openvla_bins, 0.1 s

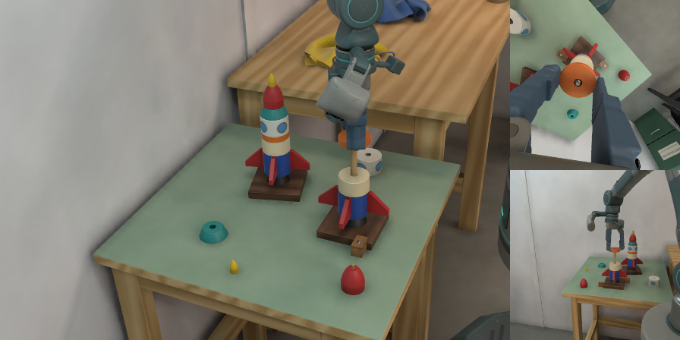R 177 -50 1196, 8 88 48, -4 48 -88, 55. Base. Camera 823, -7 -84 -54

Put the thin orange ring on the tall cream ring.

129 136 133 128 128 128 140 128 128 128
